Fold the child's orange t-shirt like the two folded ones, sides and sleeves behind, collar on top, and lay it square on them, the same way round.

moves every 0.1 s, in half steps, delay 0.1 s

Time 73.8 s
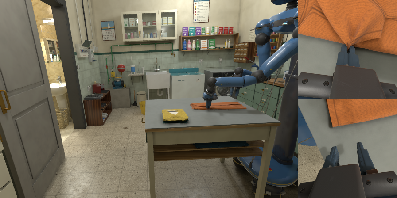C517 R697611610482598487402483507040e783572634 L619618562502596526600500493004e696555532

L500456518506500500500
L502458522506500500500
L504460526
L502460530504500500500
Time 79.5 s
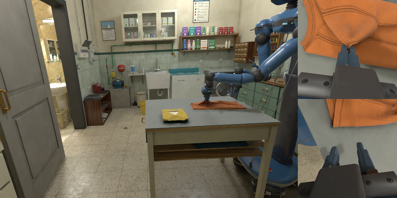C517 R697611610482598487402483507040e783572634 L620612574502595530600500493004e696553536

L498534484494500500500
L498532488
L500532490496500502500
L500532494494500502500
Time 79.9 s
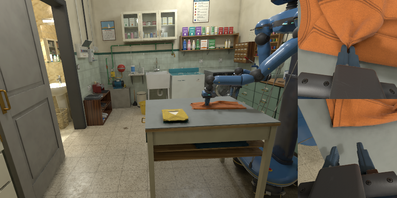C517 R697611610482598487402483507040e783572634 L619620571502596527600500493004e695553536

L500520498
hold
hold
hold
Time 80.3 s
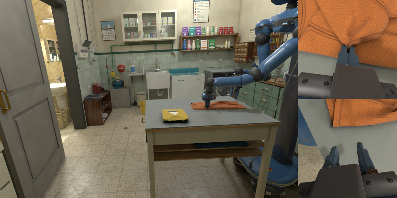C517 R697611610482598487402483507040e783572634 L619623570502597524600500493004e695553536

R494502488500500498480
R486504478498500496500
R480504470498500494500
R479506464498500492500
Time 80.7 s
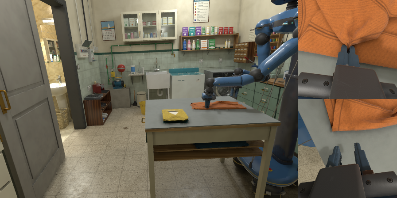C517 R694612605485598487401486507020e778573634 L619623570502597524600500493004e695553536

R475506460496500492500
R475506458496500492500
R475506456498500490500
R475508458498498490500
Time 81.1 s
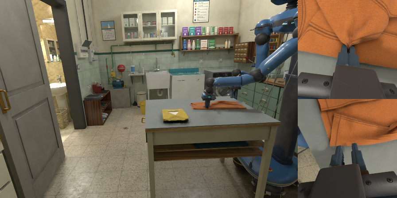C517 R688614595493599485400494507020e767575631 L619623570502597524600500493004e695553536

R475508460496498492500
R477506462496500492500
R481504468498500494500
R484502476498500496500
